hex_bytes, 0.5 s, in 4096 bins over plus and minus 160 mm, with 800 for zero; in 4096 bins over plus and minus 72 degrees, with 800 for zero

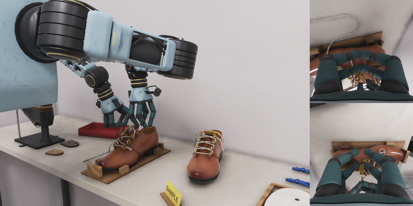R -46 249 936, 8 99 -6, -61 0 -79, 11, tips 19 -13 131, 19 14 131, -19 13 131, -19 -14 131. L -132 285 1010, 39 92 8, 63 -33 70, 0, tips 19 4 110, 19 -6 111, -19 -5 111, -19 6 111. Base. Camera 396, 0 18 98, 100 2 0

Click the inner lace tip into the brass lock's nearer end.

7F27F7821800800800FFF80082D8008007D78008007BE8018008418007B37F480C86681F7B8FFF8007D97C08008407998008407998007C078D800800800
